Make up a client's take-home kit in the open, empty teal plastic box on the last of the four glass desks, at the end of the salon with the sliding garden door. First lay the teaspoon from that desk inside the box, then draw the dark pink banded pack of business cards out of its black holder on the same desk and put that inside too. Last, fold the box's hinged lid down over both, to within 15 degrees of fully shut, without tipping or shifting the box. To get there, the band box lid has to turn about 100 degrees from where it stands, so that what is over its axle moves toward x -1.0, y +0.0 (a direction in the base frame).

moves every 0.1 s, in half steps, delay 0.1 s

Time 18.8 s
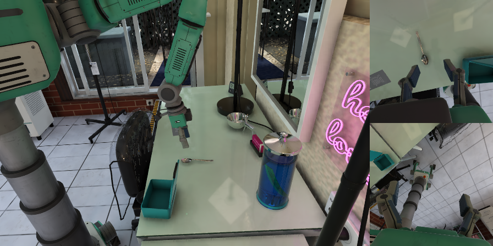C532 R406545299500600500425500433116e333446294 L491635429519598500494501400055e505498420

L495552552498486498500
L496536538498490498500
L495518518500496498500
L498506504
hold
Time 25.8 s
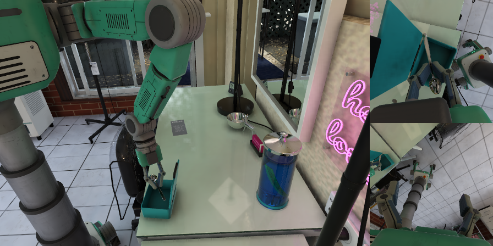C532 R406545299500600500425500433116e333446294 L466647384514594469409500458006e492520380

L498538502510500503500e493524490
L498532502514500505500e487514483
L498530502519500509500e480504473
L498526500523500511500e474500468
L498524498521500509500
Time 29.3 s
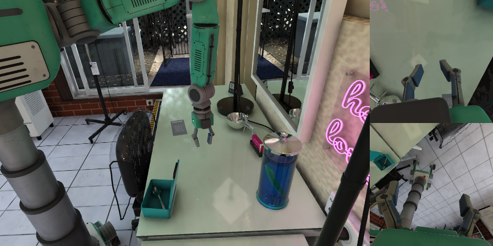C532 R406545299500600500425500433116e333446294 L511641434500600498403500474039e506502429

L596498530500502500500
L596498530500504500504
L596500530502504498500
L594498530502504498500
L594498530
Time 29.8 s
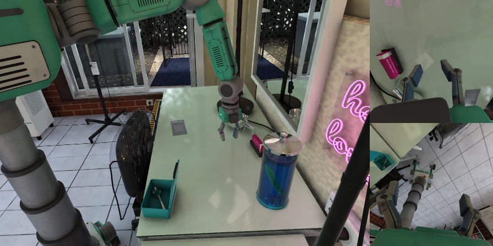C532 R406545299500600500425500433116e333446293 L538642442500600499403500478043e505509455

L594496532500504500504
L590496533
L584498529500502498500
L567498522502502498500
L547496513
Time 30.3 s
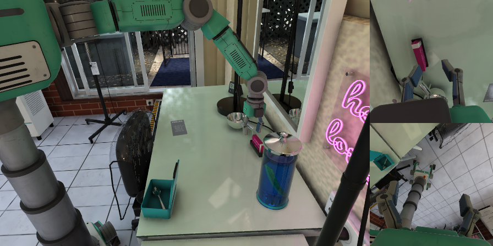C532 R406545299500600500425500433116e333446293 L563642450499600500402499480047e505524460

L522496505500502498500
L504498502
hold
hold
L496496498
hold
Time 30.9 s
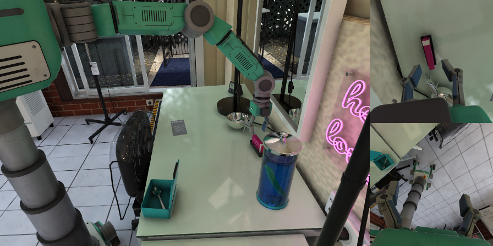C532 R406545299500600500425500433116e333446293 L568643451499600500402499481047e506530456

hold
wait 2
L494494500
L492492500
hold
hold
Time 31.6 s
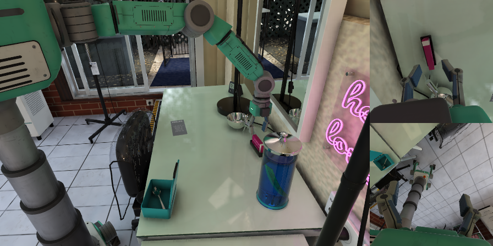C532 R406545299500600500425500433116e333446293 L568643451499600500402499481047e506530457

hold
L502512494500502498490
L505530488500502498489
L503544488
L500546494
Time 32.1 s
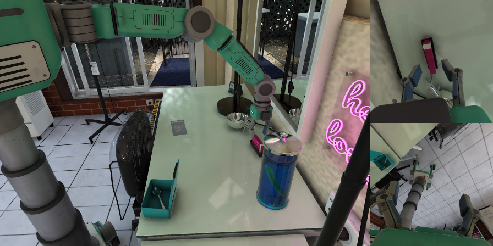C532 R406545299500600500425500433116e333446293 L569648450500600500402500482047e506534454

L496536498
L496520498500500498474
L496508498
hold
L494498500
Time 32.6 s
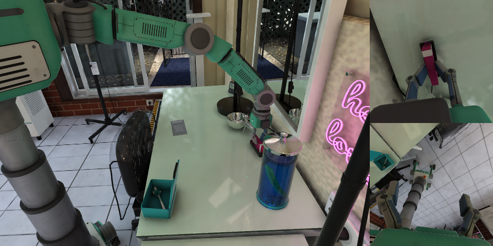C532 R406545299500600500425500433116e333446293 L570656449500600500402500482016e505545449

hold
L494498500500500500494
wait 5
L496476500
L494452500
L484428497
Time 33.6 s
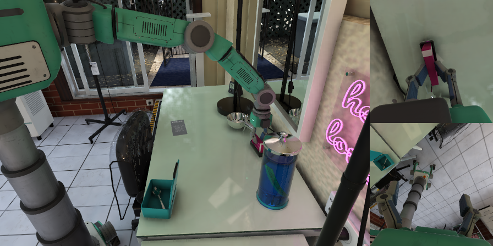C532 R406545299500600500425500433116e333446293 L570653449500600500402500482016e505543449

L466422494
L437442486502504498500
L411470479502508496500
L396484474500508496500
L390490473500506496500
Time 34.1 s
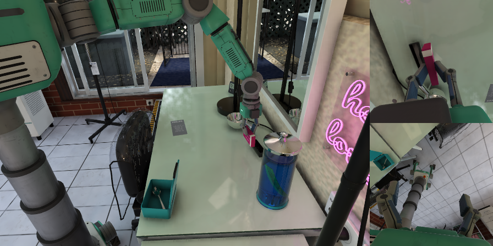C532 R406545299500600500425500433116e333446293 L555641446503600500401503486016e505519459

L390492473500506498500
L390492473500508498500
L390492475502508498500
L390492475502508496500
L392492473500506496500
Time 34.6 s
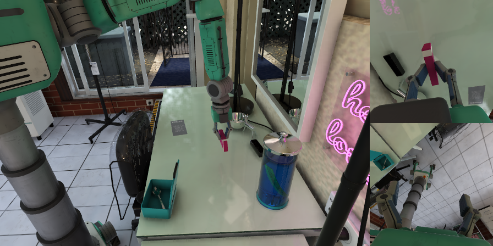C532 R406545299500600500425500433116e333446293 L526640439507600500401507492016e506502444

L392492473500506498500
L392492475500506496500
L392494477500508496500
L394494476500508496500
L394494472500508496500
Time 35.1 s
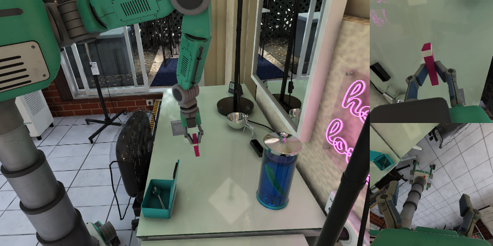C532 R406545299500600500425500433116e333446294 L497638433511599500401511498016e503505405

L397494462500508496500
L405494450500508494500e459538416
L418496433500508494500e449526415
L429500420500508496500e434514406
L448500407500508496500e424496410
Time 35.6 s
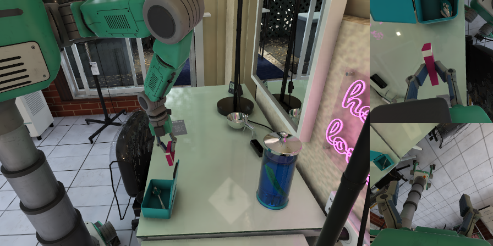C532 R406545299500600500425500433116e333446294 L473638419516599499401516506016e491516379

L464502398500508496500
L476502397500508496500
L480502401498508496500
L483500419
L488500443500504498500
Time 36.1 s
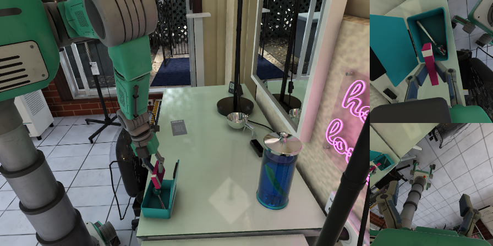C532 R406545299500600500425500433116e333445294 L464639392519598497403520513016e470512358

L494498470
hold
hold
hold
hold
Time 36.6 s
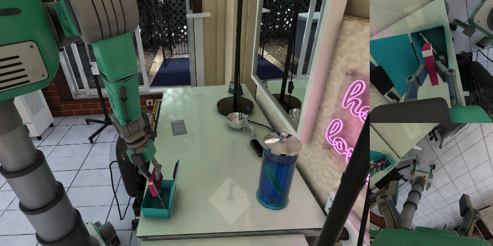C532 R405545299500600500425500433116e333445294 L463639387520598497403520514016e463510355

hold
L502500502
L504502504
hold
hold
hold
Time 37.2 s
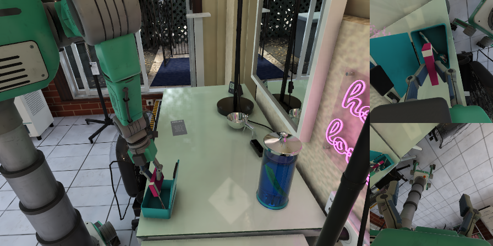C532 R406545299500600500425500433116e333445294 L464640387520598497403520514016e464510355

L500508500500500492500e487518491
L506522500497500482500e479540481
L510534497496500474500e471566480
Re504504496 L510542497496500470500e475576484
L510546499496500472500e484580493
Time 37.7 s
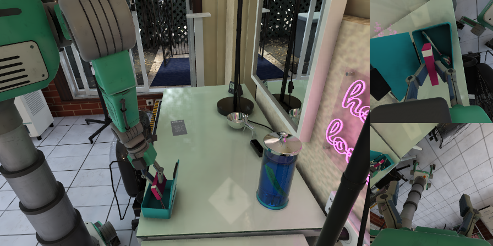C532 R406545299500600500425500433116e333445294 L466645387531595496406531514016e460518352

L510544501497500478500e498572504
L508534500497500486500e511548509
L506524500500500494512e521528515
L504512502500500498500e521512513
L502504502e521504513
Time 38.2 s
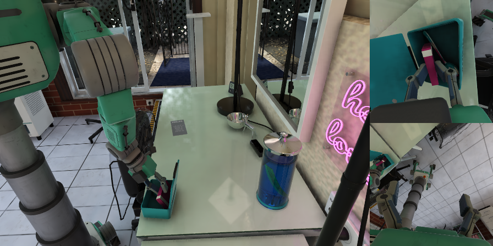C532 R405545299500600500425500433116e333446294 L468656386547588494413547513016e461534353

hold
hold
hold
hold
hold
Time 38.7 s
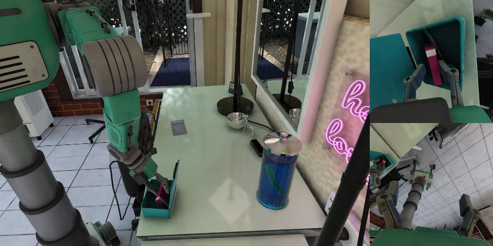C532 R405545299500600500425500433116e333446294 L469656386547588494413547513029e463535354

L490480503e514486507
L482462503e523472511
L480450503500500504500e525454511
L484444503501500510500e521438509
L496434498503500522500
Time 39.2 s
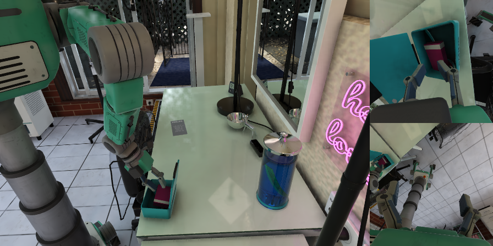C532 R405545299500600500425500433116e333446294 L466648387545589494412545513029e467529356

L506426494504500532500e534374534
L512420493504500536500e535358548
L512420493506500538500e534364566
L512424493506500538500
L518430493504500536500
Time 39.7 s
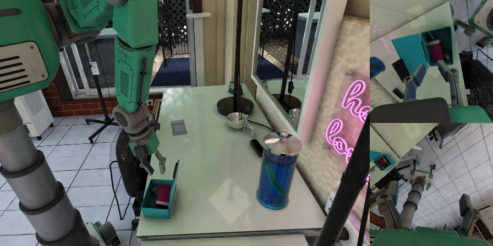C532 R406545299500600500425500433116e333446294 L468629384516599498402516514029e475498366

L540446492502500526500
L560464490501498514500
L560482492502500506500
L550494493
L528498496
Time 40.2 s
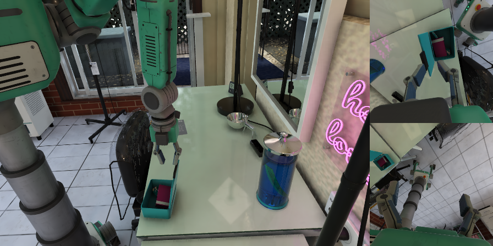C532 R406545299500600500425500433116e333446294 L480619382500600500401500514029e481480383

hold
hold
hold
hold
hold
L496496498
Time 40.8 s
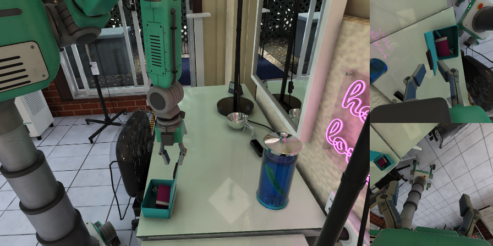C532 R406545299500600500425500433116e333446294 L483619382500600500401500514029e481480384

L494496496
hold
hold
hold
L498514502
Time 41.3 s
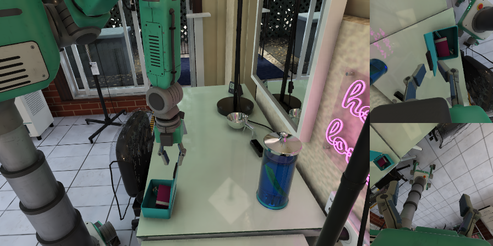C532 R406545299500600500425500433116e333446294 L482619381500600500401500514029e481480383

L496530502
L496538500
L492532500
L474516504
L452498507
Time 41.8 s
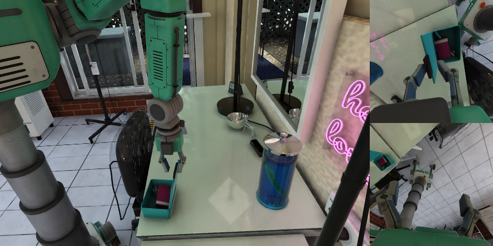C532 R406545299500600500425500433116e333446294 L481627382500600500401500514029e484487381

L429498510
L415508511500500500504
L415524511500500498500
L423540511498500498512e496566462
L434556508498500494500e494590460
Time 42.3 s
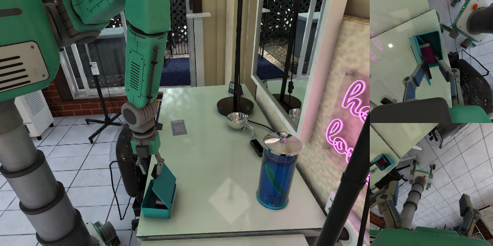C532 R406545299500600500425500433116e333446294 L462631384501600500401501514037e480493373

L448568507499500490506e485598455
L464572506499500488500
L478570503497500488500
L488554501
L494536500
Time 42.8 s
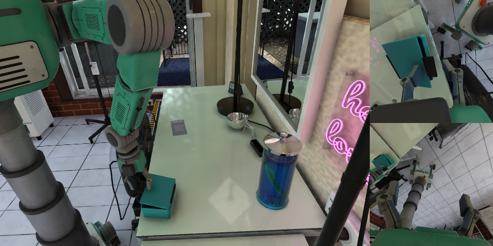C532 R405545299500600500425500433116e333446294 L451650386510600499401510514047e476519363

L498524502500500498500
L498518502
hold
L494510502
hold
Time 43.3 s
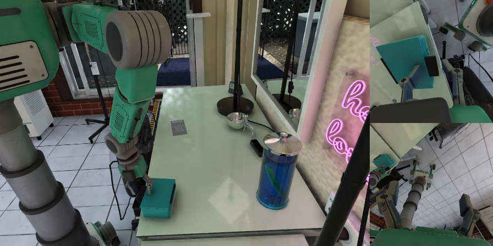C532 R405545299500600500425500433116e333446294 L452654385513599498402513514046e475525361

hold
hold
L498486502500500504505
L506462500500500504524
L524436497
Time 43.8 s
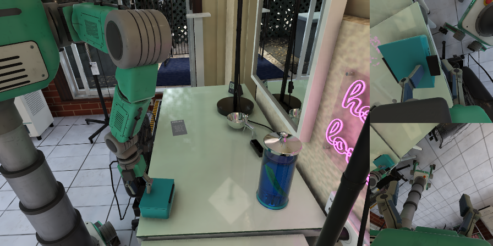C532 R406545299500600500425500433116e333446294 L452652385512599498402512514045e475525361

L536418496500500504540
L546416495501500510535
L552424495503500516527
L544442495503500514500
L532458496501500510500
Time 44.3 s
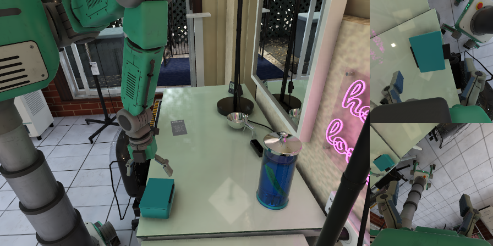C532 R405545299500600500425500433116e333446294 L463632384504600499401504514116e480499370

L516478499
L504490500
hold
hold
hold
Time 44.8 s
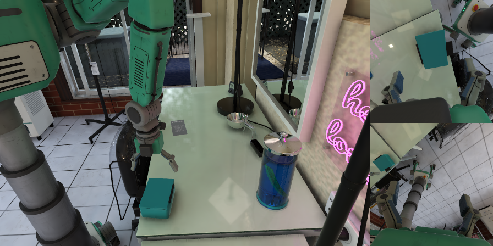C532 R406545299500600500425500433116e333446294 L466629383500600500401500514116e482492375

hold
hold
hold
hold
hold
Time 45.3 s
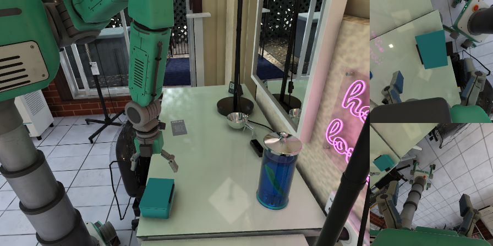C532 R406545299500600500425500433116e333446294 L466629383500600500401500514116e481492375

hold
hold
hold
hold
hold
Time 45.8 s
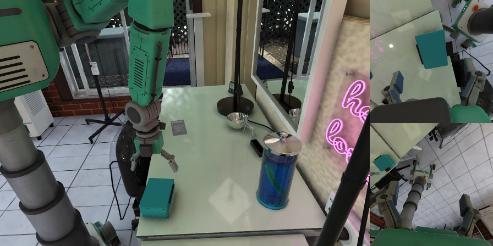C532 R406545299500600500425500433116e333446294 L466629383500600500401500514116e481492375

done
